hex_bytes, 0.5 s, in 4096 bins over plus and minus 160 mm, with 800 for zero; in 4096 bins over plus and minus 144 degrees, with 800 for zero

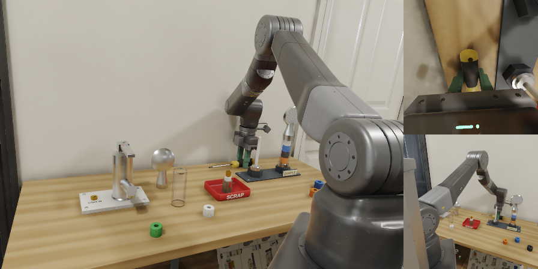R 195 402 1081, -3 100 -1, 44 0 -90, 33. Base. Camera 415, 2 26 96, 100 -8 0

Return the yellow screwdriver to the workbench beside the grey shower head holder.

7FB8018048008008007E5800800800
